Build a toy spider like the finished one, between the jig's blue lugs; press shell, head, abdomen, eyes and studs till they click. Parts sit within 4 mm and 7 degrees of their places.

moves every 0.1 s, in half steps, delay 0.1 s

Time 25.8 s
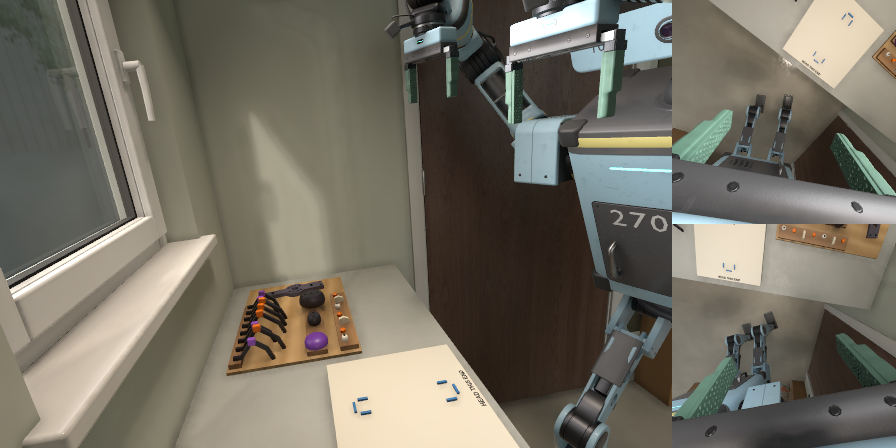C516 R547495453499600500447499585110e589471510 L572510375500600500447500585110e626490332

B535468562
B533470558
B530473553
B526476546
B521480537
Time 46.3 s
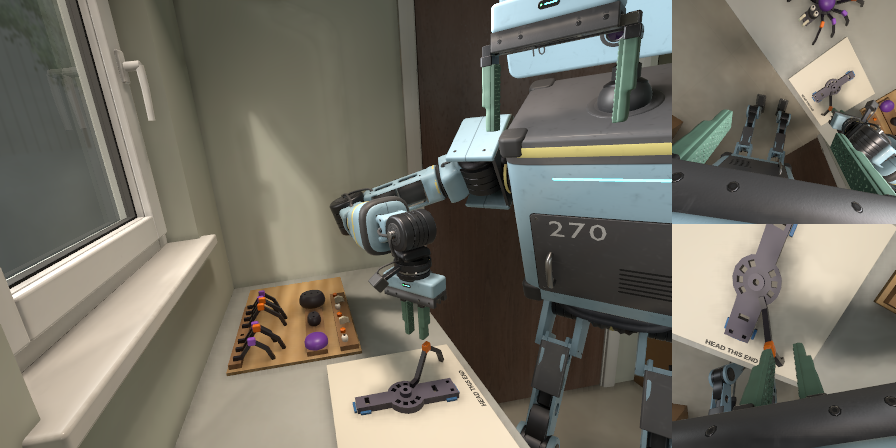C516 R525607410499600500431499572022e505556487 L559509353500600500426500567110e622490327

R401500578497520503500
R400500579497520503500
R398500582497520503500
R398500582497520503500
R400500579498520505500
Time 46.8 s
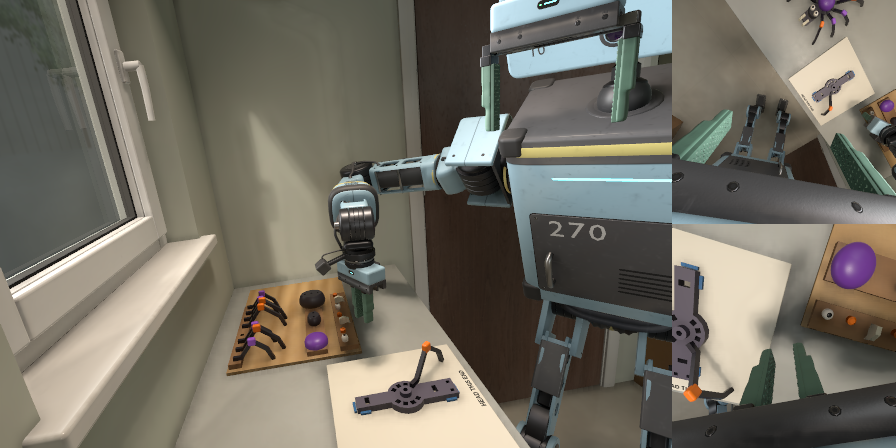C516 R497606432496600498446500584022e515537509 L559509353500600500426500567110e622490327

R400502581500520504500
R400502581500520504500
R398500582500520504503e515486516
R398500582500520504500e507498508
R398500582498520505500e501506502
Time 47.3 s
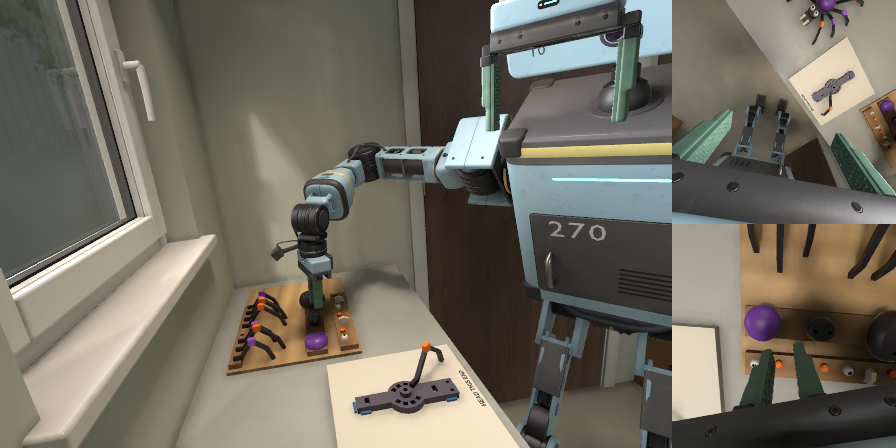C516 R469607455492600497463500593025e520531514 L559509353500600500426500567110e622490327

R400500581500520504500e493512494
R400502579500520504500
R400502579500520504500
R405502577500520504500
R420506565501516504500
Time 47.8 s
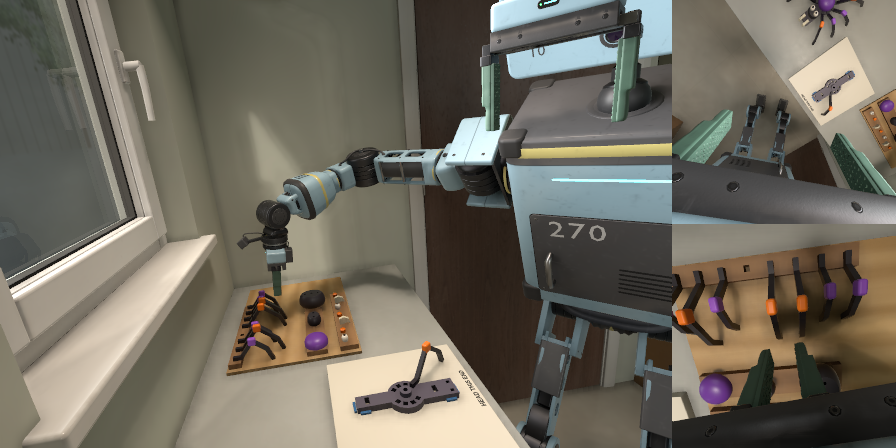C516 R442606478488599497482500598025e515537510 L559509353500600500426500567110e622490327

R439514547501512504500
R464522524
R486526509501502502500
R496518501
hold
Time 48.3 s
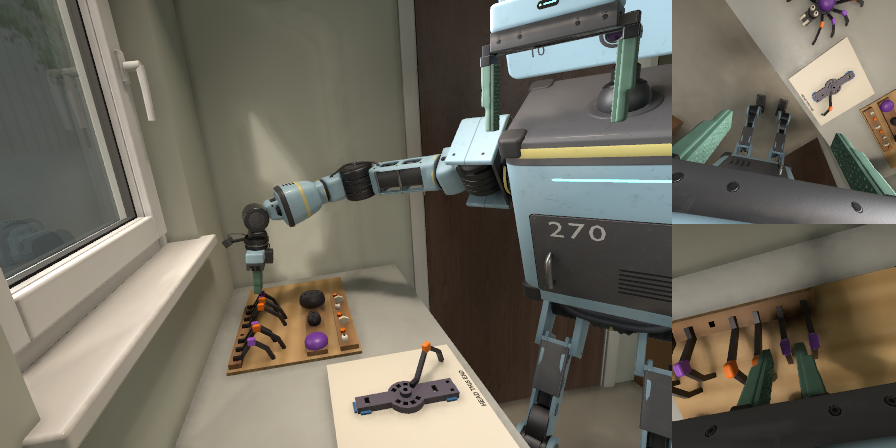C516 R430611487486599498489500599025e512543504 L559509353500600500426500567110e622490327

hold
hold
hold
R500514500
R500528500
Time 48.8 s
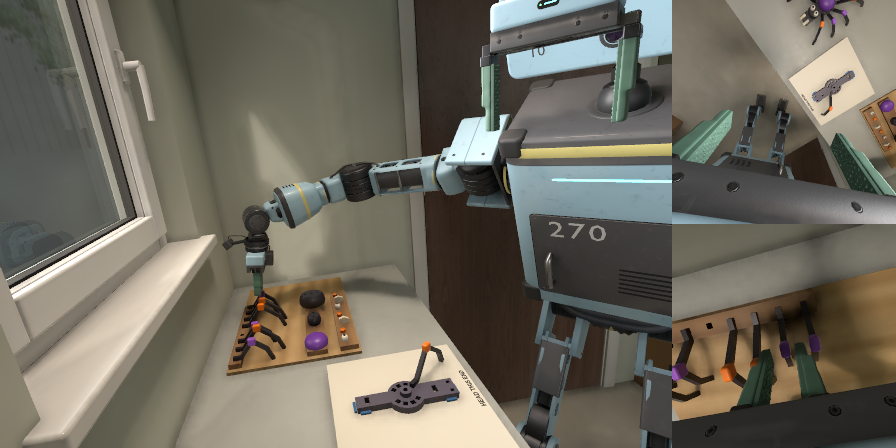C516 R430612487486599498489500599025e511543504 L559509353500600500426500567110e622490327

R500538500
R500538500
R500524500
R500510500500500500483
hold
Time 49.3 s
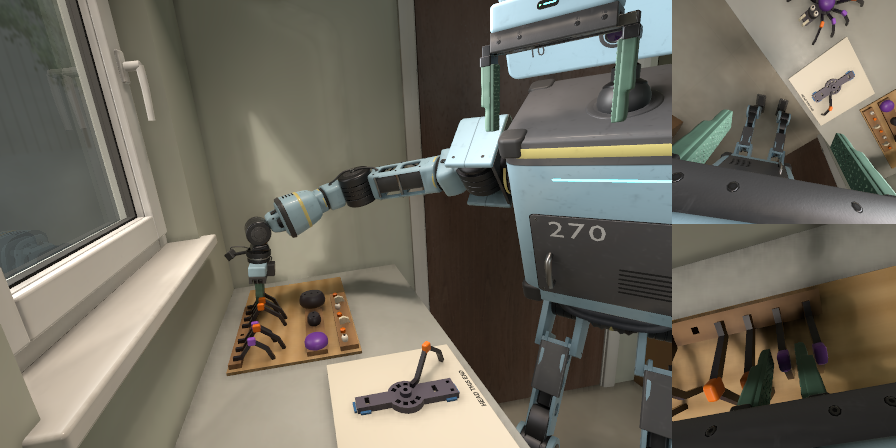C516 R430620487486599498489500599019e511546502 L559509353500600500426500567110e622490327

hold
hold
R500498500
R500488500500500500495
R500470500
R500442500
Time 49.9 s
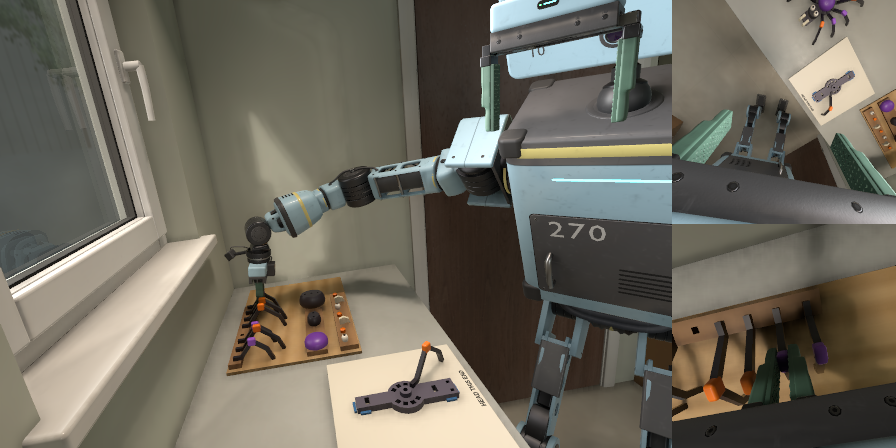C516 R430618487486599498489500599011e511545503 L559509353500600500426500567110e622490327

R501418497
R511414489500496500500
R524430478500490500500
R544460459500480500500
R568484438499472498500
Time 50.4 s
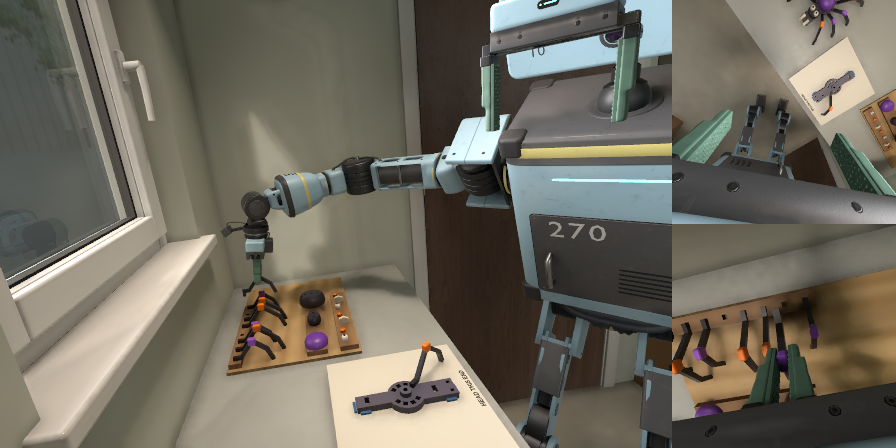C516 R434599483486599498484500599011e515536509 L559509353500600500426500567110e622490327

R585498425499466498500
R592500420499462498500
R596502416499460498500
R596502414497460499500e514490514
R594500415497462499500
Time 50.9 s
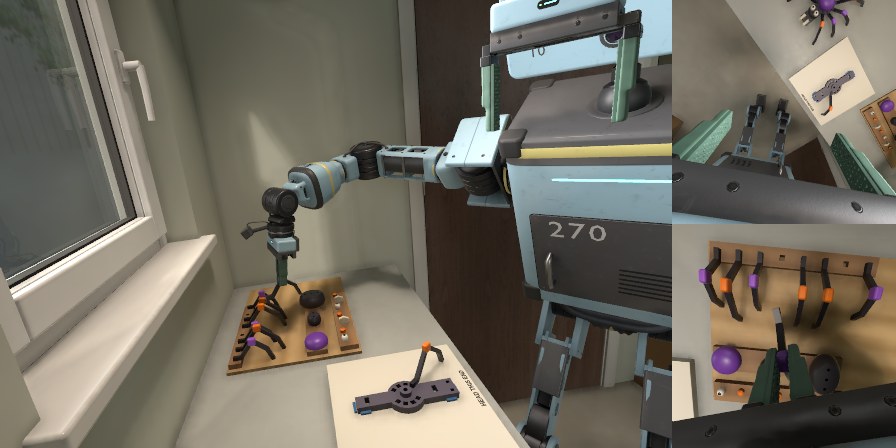C516 R458598462487599494451499587011e521529516 L559509353500600500426500567110e622490327

R594500415499462498500
R596502416499460498500
R595500417499460498500
R595500417499462498500
R594500415499462498500
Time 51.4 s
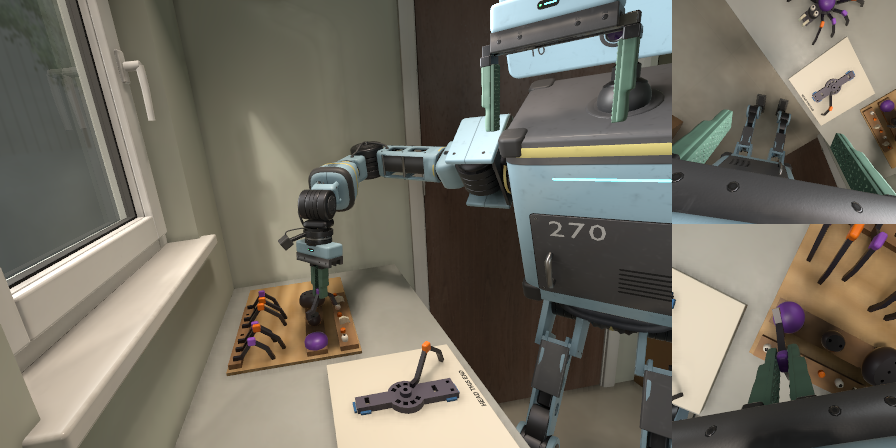C516 R484598439491599490423499563011e518532513 L559509353500600500426500567110e622490327

R593500418499460498500
R593502419500460500500
R593514419498462501500
R588532422497464499500
R574554435499470498500e472562432
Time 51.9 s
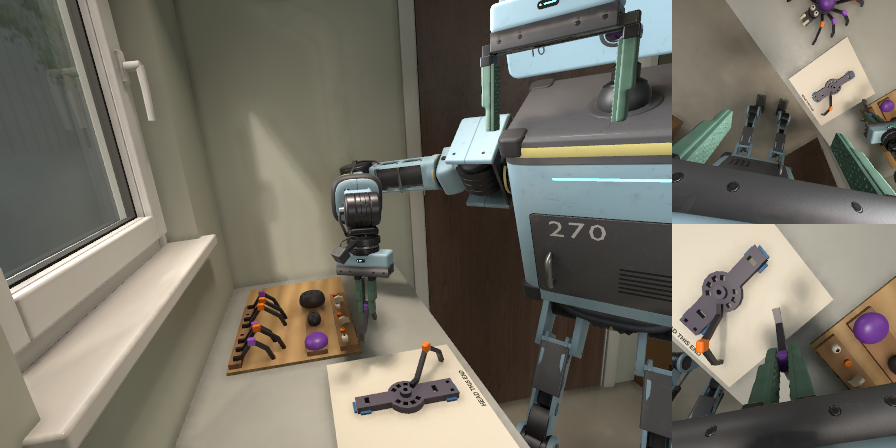C516 R510600416495599487405500531011e509548498 L559509353500600500426500567110e622490327

R555568453500478500500
R532554473500488500500
R514534491
R504514499500498500500
hold
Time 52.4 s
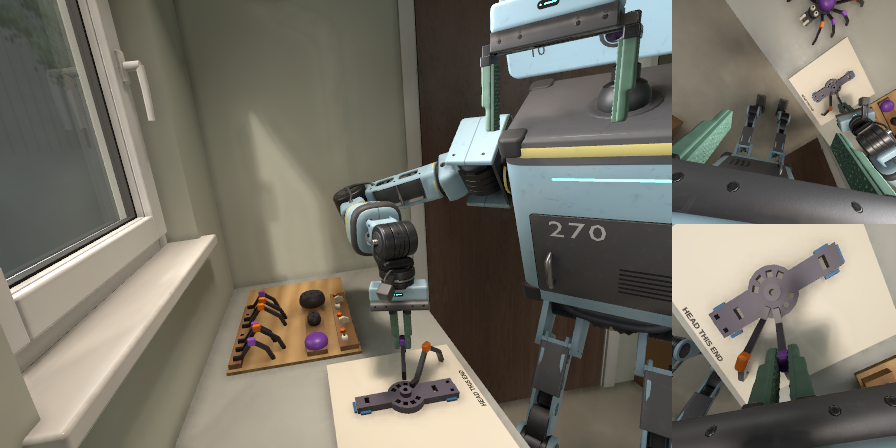C516 R520613407498599487401500517011e506557490 L559509353500600500426500567110e622490327

R500500500
hold
hold
R500504500
R502508499501500502500
R502510499
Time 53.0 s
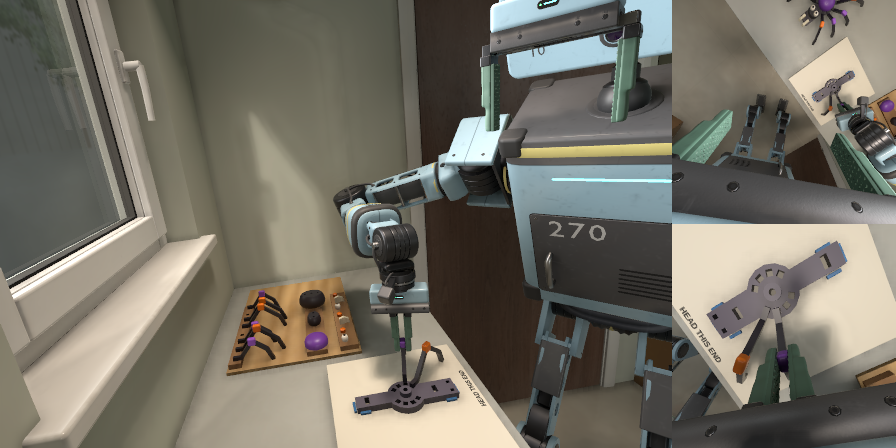C516 R521614407497599487401499516011e506557489 L559509353500600500426500567110e622490327

R500510500
R500510500
R500510500
R500510500
R500510500
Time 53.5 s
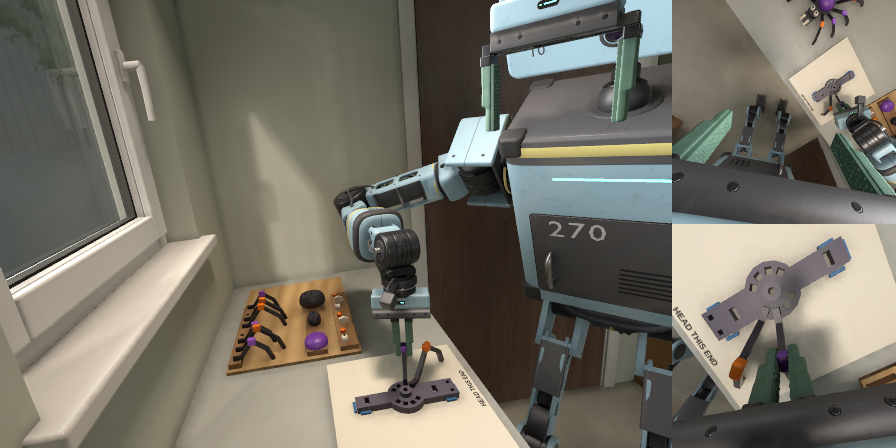C516 R521617407497599487401499516011e507558489 L559509353500600500426500567110e622490327

R500508500
hold
R500502500
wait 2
R500500500500500500511
hold
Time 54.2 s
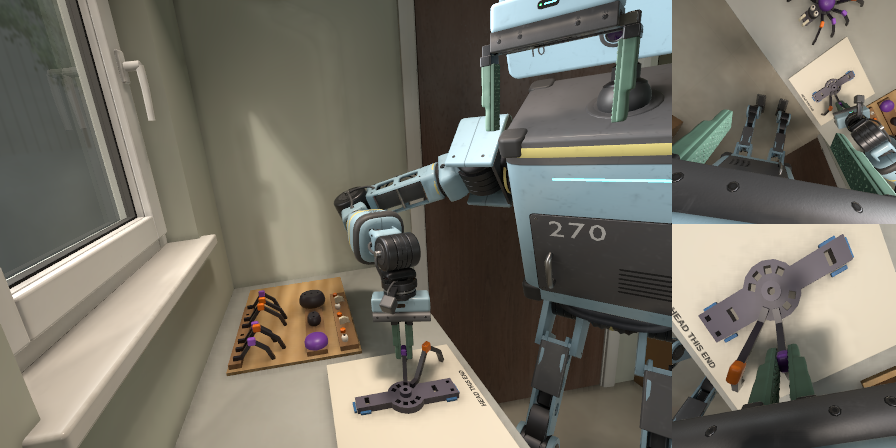C516 R521618407497599487401499516013e507559489 L559509353500600500426500567110e622490327

hold
hold
R500496500
R500484500
R498468501
R496454501500502500500
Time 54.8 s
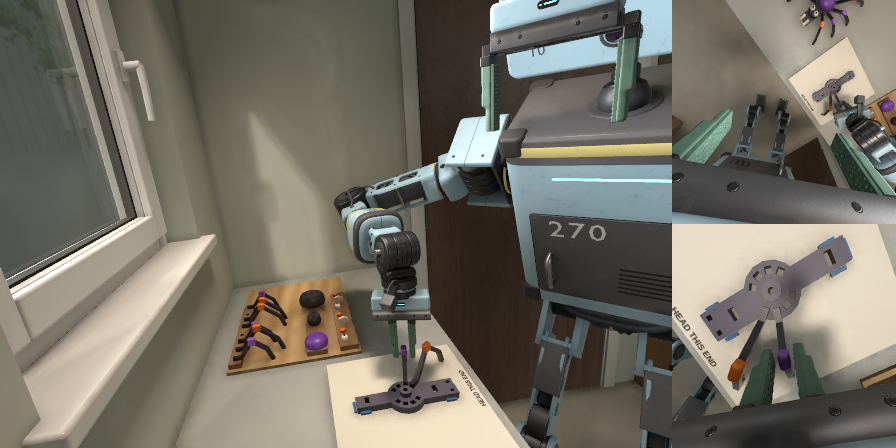C516 R521616407497599487401499516022e506557489 L559509353500600500426500567110e622490327

R491454505500504500500
R472474515502512499500
R444492528502524499500
R415500541504536499500
R396500553506544498500
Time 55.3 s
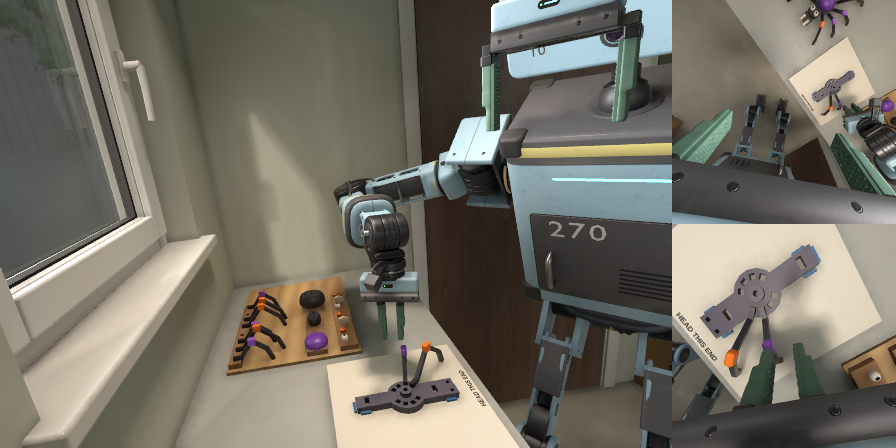C516 R512608411496599489404499530022e508551495 L559509353500600500426500567110e622490327

R389502557506548498500
R385502559504548499500
R385502559504548499500
R387500558505548496503
R385500559505550496500
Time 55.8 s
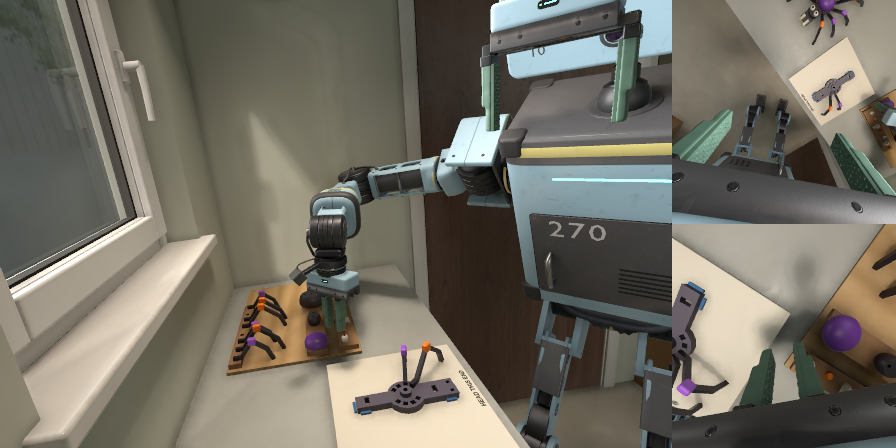C516 R480608427495600495428500569022e510545501 L559509353500600500426500567110e622490327

R387500556503548497500
R387500556503548497500e487508477
R388500555503548497500
R393500551504546499500
R403502548504542499500
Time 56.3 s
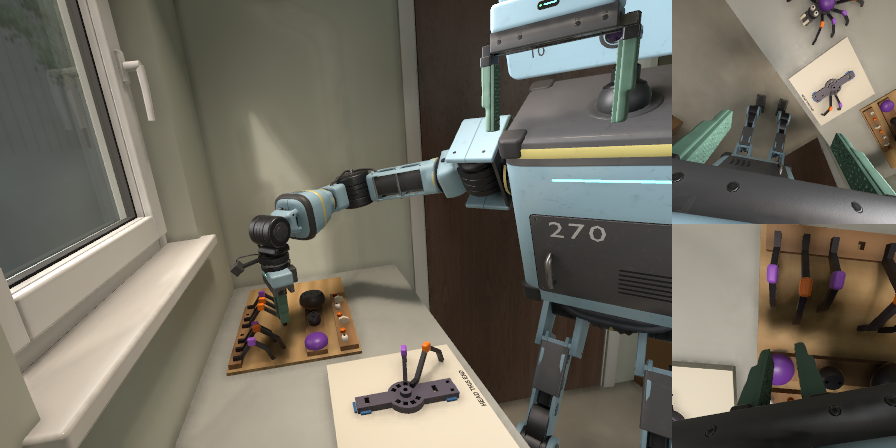C516 R449608443499600499467500594025e507549494 L559509353500600500426500567110e622490327

R424504536502532499500
R447506524500522500500
R473514513
R492518501503504501500
R500514500
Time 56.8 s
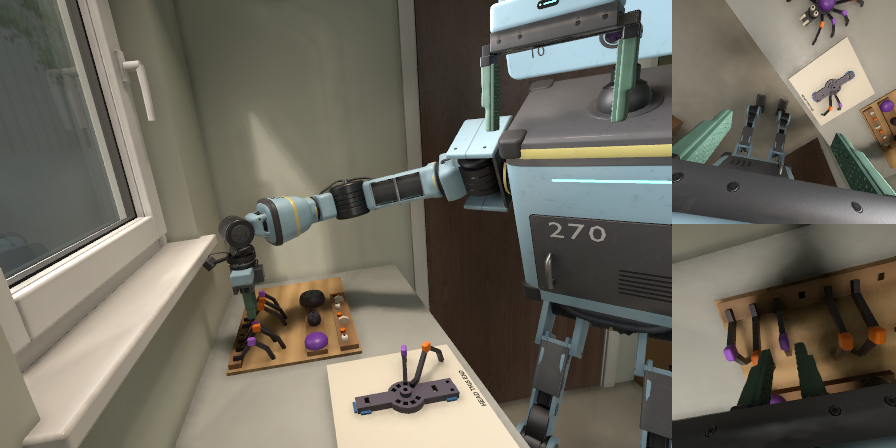C516 R434610451500600499489501599025e503552485 L559509353500600500426500567110e622490327

R500504500500500500500
hold
hold
hold
R499502498
R500514500
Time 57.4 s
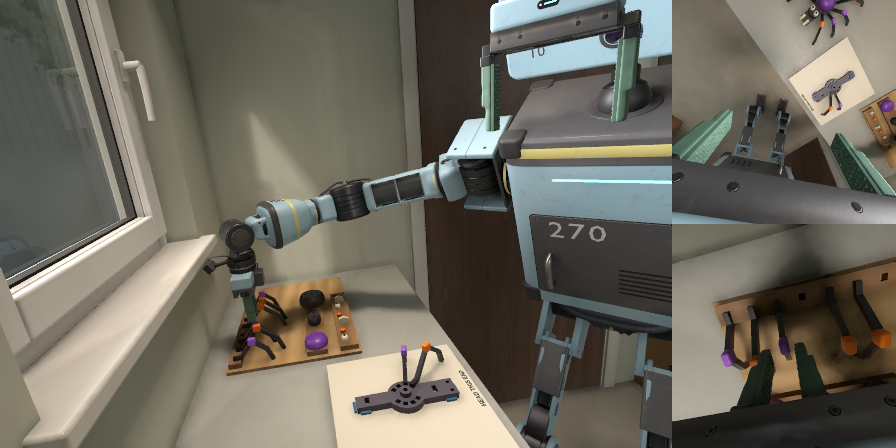C516 R434612451500600500489500599025e503553484 L559509353500600500426500567110e622490327

R500528500
R502536499
R500538500
R501524502
R500508500500500500483
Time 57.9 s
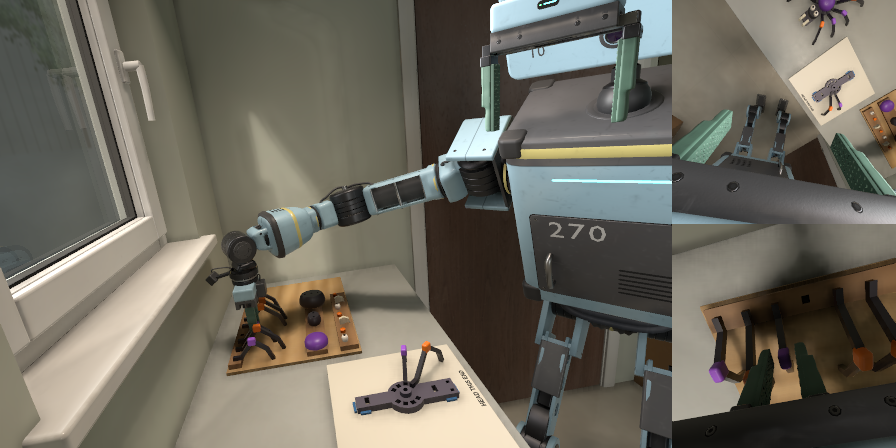C516 R434620451500600500489500599025e504556483 L559509353500600500426500567110e622490327

hold
hold
hold
R500498500
R500488500500500500495
R500472500
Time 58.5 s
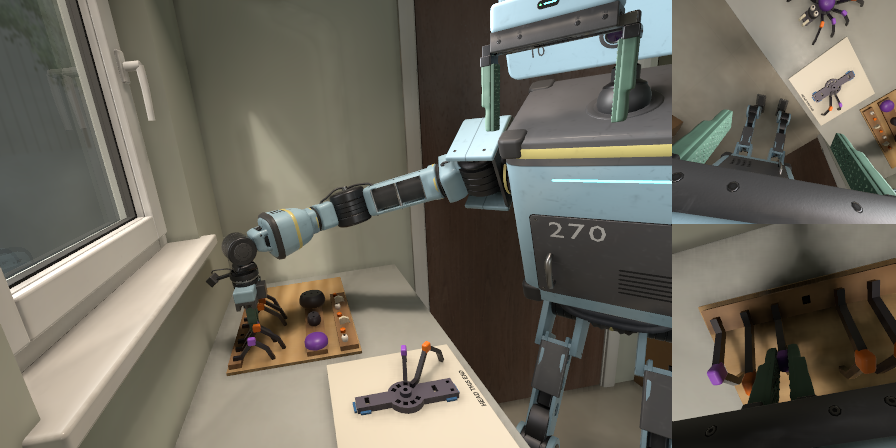C516 R434619451500600500489500599011e504555483 L559509353500600500426500567110e622490327

R500442500
R500416500
R505416496500496500500e498466511
R515430490500488500500
R538460477500472500500
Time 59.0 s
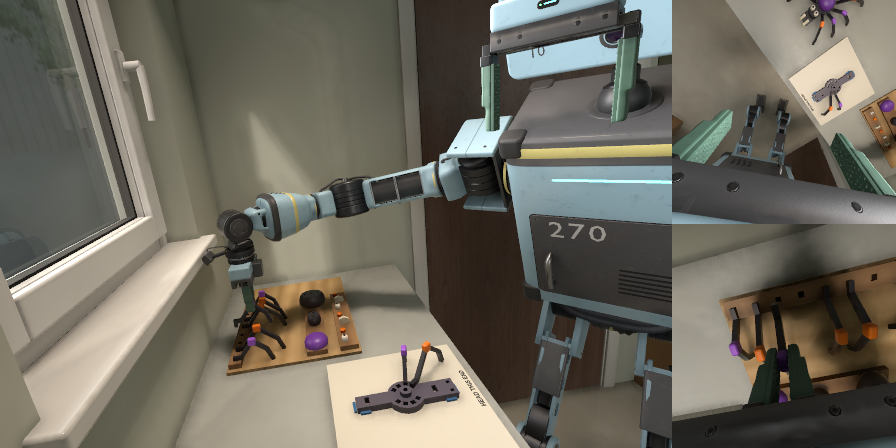C516 R435601450500600500487500599011e504548487 L559509353500600500426500567110e622490327

R565486462500454500500
R588498449499438498500
R601500440499428498500
R608500435499424498500
R610500435499424498500
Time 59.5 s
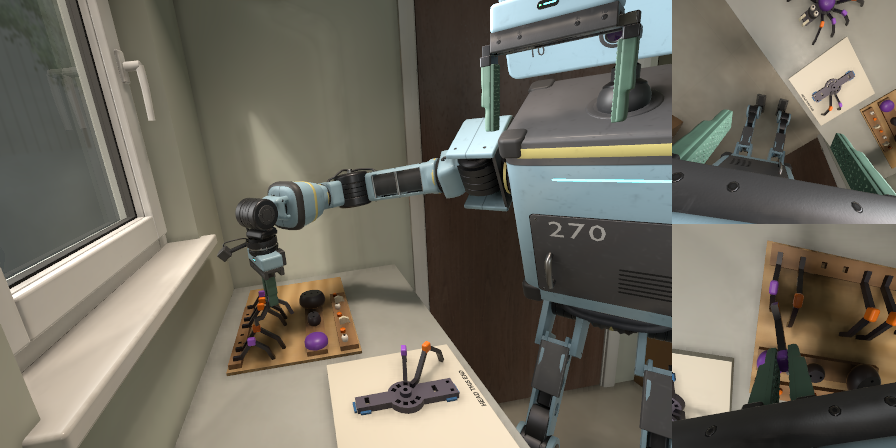C516 R457598438499600500438499579011e507546496 L559509353500600500426500567110e622490327

R610500435499422498500
R610500435499422498500
R608500435499422498500e491506482
R608504435499422498500
R607514433499424498500
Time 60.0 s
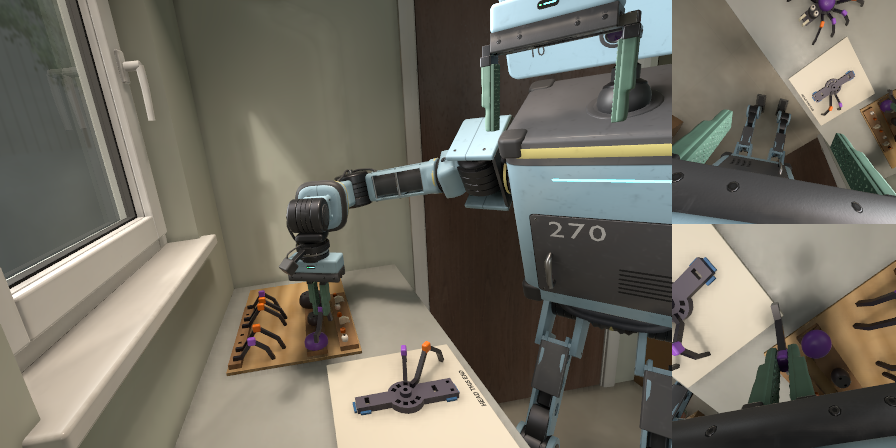C516 R487598420499600500401499516011e506548493 L559509353500600500426500567110e622490327

R602530437499428498500
R586554450499440498500
R565570462499454498500
R537556479499474498500
R516532492500490500500
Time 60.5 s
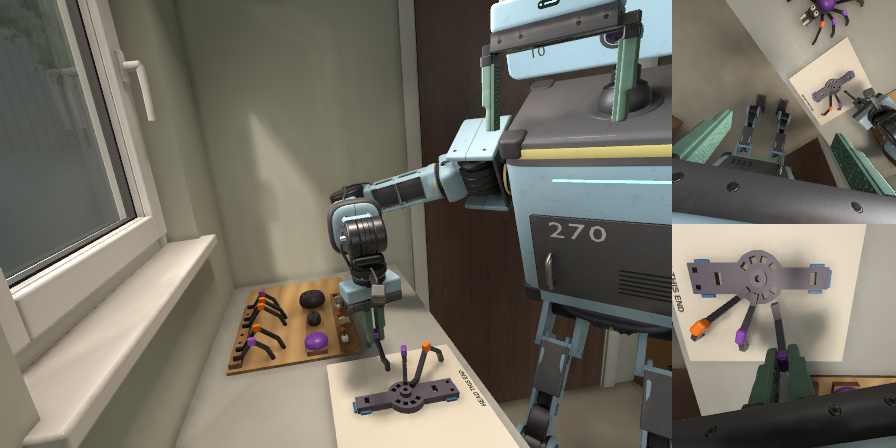C516 R510611406500600500408500461011e504558483 L559509353500600500426500567110e622490327

R503514497498498501500
hold
hold
hold
R500502500
R501506502
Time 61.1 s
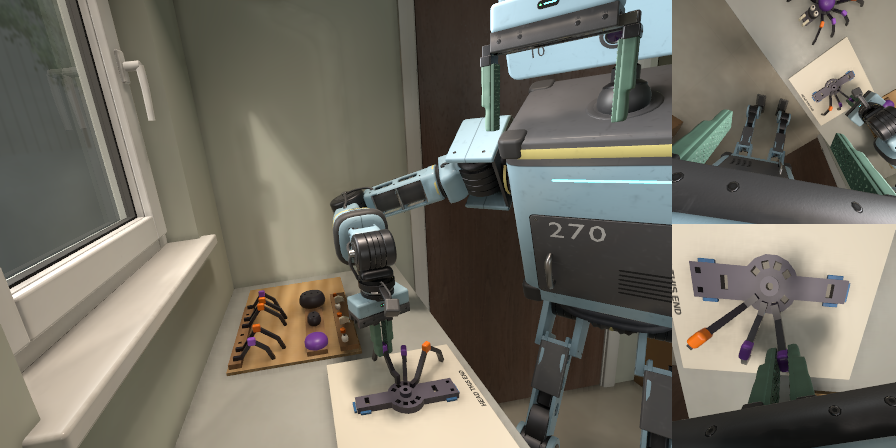C516 R510613406500600500409500459011e504559482 L559509353500600500426500567110e622490327

R501510502501500502500
R500510500
R500510500
R500510500
R498512501
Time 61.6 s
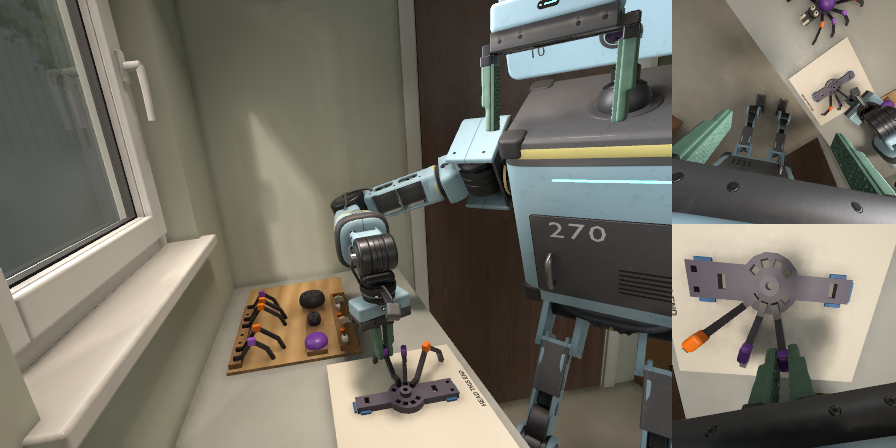C516 R510616406499600500409499459011e504560483 L559509353500600500426500567110e622490327

R500512500
R500508500
R500504500
R500504500
hold
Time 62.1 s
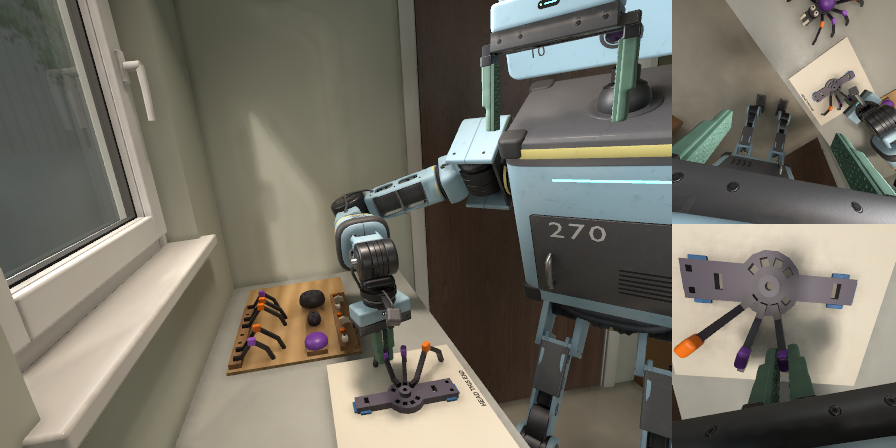C516 R510618406499600500409499459011e505560482 L559509353500600500426500567110e622490327

hold
R498502501499500498511
R498498501
R500486500
R500470500
R498452501
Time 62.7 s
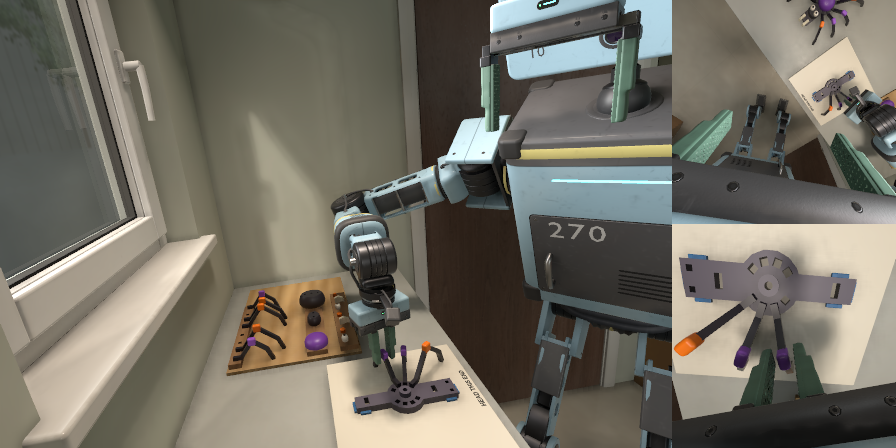C516 R510616406500600500409500459022e504559483 L559509353500600500426500567110e622490327

R493442505500504500500
R479458517500516500500
R459482533500528500500
R435498555500546500500
R418500570500560500500
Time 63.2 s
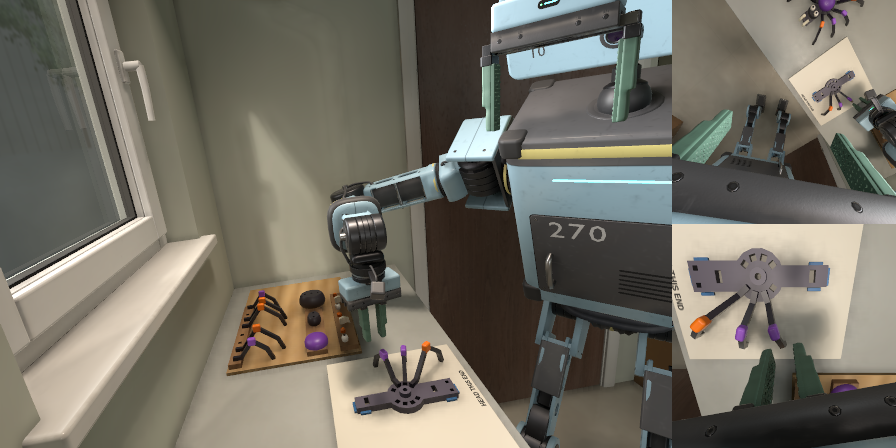C516 R504606411500600500403500474022e506553490 L559509353500600500426500567110e622490327

R408500578500566500500
R404500579500568500500
R402502580500570500500
R402502580502570499503
R403500582502570499500
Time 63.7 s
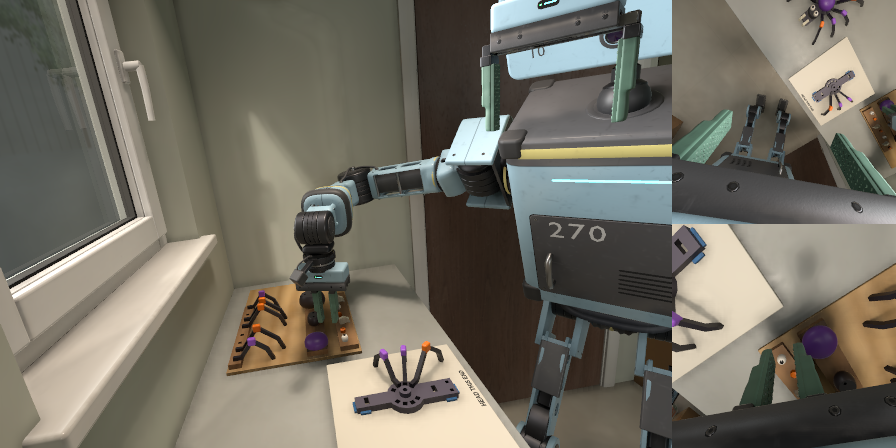C516 R478606433500600500408500538022e511544503 L559509353500600500426500567110e622490327

R402500580501570502500
R404500579501568502500
R404502579501568502500
R404502579501568502500e489506483
R409502575503566501500e485512472
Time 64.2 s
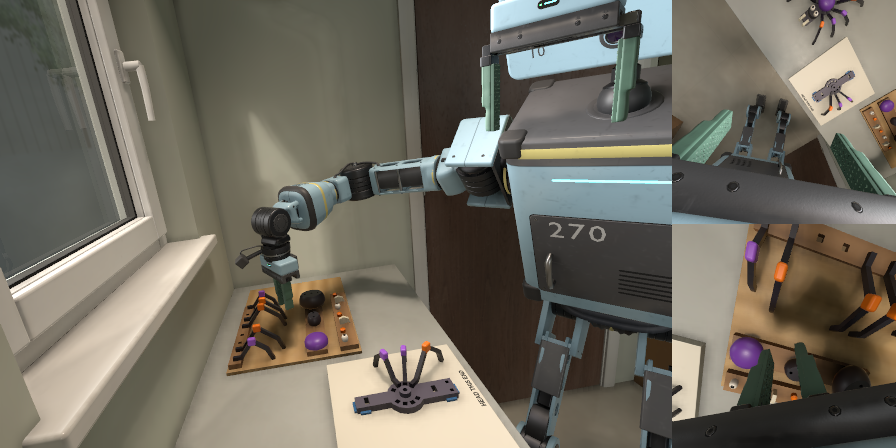C516 R451606456500600500452500587025e511543502 L559509353500600500426500567110e622490327

R423500562501554502500e481516467
R442504545500540500500
R467510525503524501500
R486516509503508501500
R496512501
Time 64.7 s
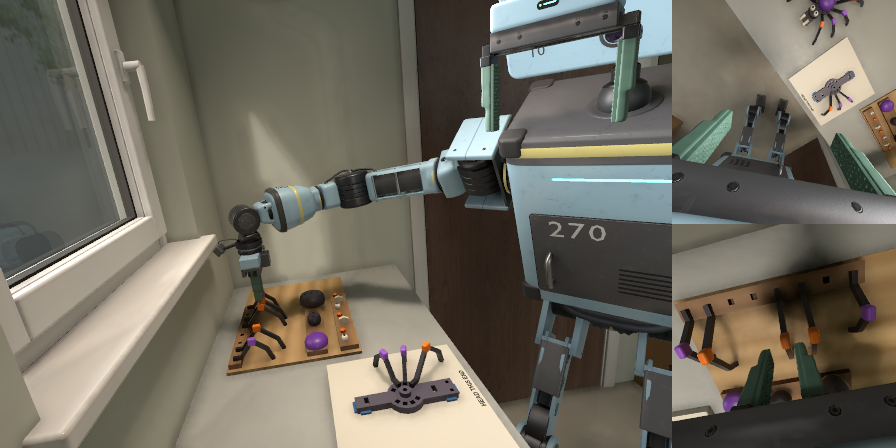C516 R435608469500600500490500599025e507547495 L559509353500600500426500567110e622490327

hold
hold
hold
R500514500
R500528500
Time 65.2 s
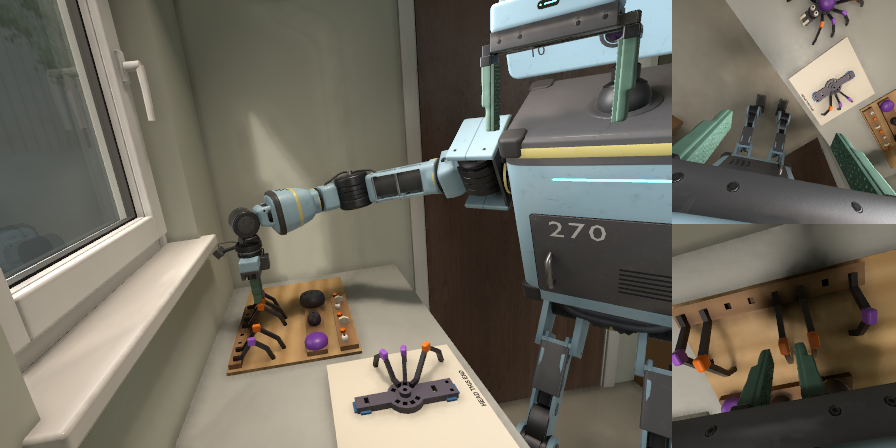C516 R435609469500600500489500599025e507548495 L559509353500600500426500567110e622490327

R502538499
R500538500
R500524500
R499508498500500500483
hold
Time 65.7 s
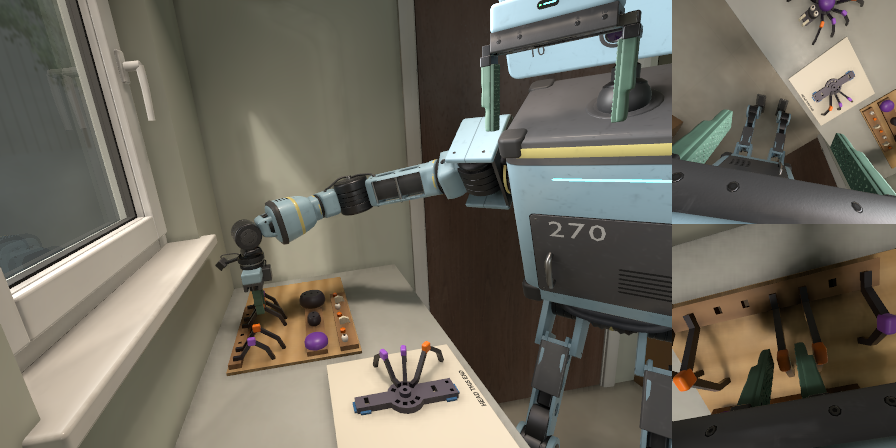C516 R435617469500600500489500599025e507550494 L559509353500600500426500567110e622490327

hold
hold
R500498500
R500488500500500500495
R500472500
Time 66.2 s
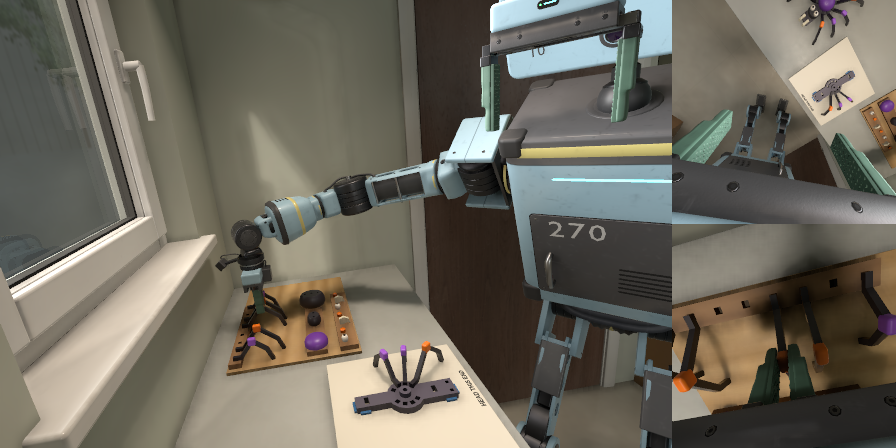C516 R435616469500600500489500599011e507550494 L559509353500600500426500567110e622490327

R502442499500498500500
R508416493500494500500
R523414476500476500500
R539430457500456500500
R557460437499436498500
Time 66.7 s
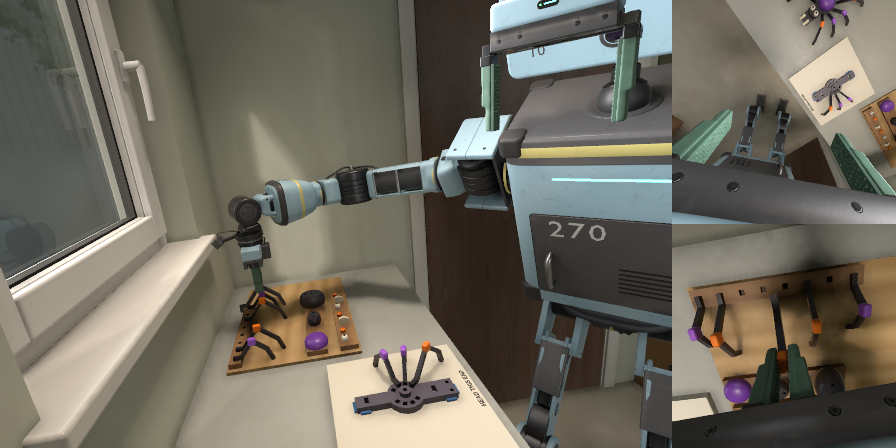C516 R440597464499600500471499596011e508544499 L559509353500600500426500567110e622490327

R573486423499420498500
R583498415499412498500
R585500414499410498500
R584502412499410498500
R584500410497410499500e492508486
